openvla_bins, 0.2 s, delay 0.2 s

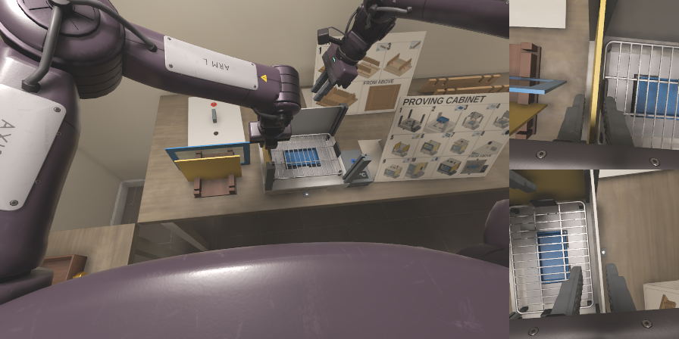R 187 -229 619, -35 44 83, -9 -89 44, 25. L 37 -83 652, -3 20 98, 100 -8 5, 19. Base. Head -6 60. Camera 687, 0 -49 -87

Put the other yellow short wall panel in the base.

128 128 128 128 128 128 57 124 124 104 126 131 134 52 128 128 128 128 128
